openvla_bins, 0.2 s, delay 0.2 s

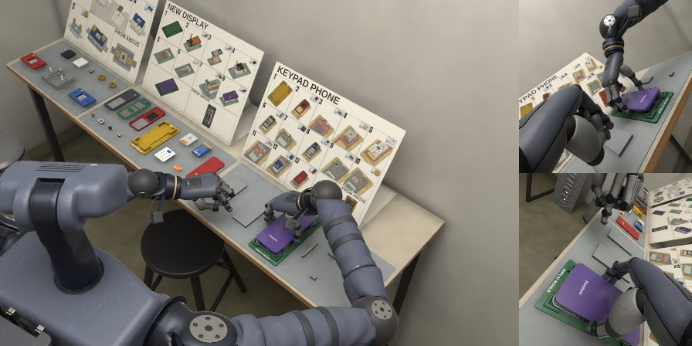R 61 141 1448, -1 69 72, -73 -50 47, 70, tips 15 3 125, 24 89 125, 7 89 125, -10 42 56, -22 42 51. L -80 89 1435, 57 52 64, -81 47 35, 0, tips 20 -44 81, 17 -47 124, 7 -44 75, -10 -40 66, -22 -39 60. Base. Camera 1177, 0 -69 -72

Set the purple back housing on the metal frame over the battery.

128 130 130 128 128 128 147 128 128 128 128 128 128 128 128 128 128 128 128 128 128 128 128 128 128 128 128 128 0 128 128 128 128 128 128 128 128 128 128 128 128 128 128 128 128 128 128
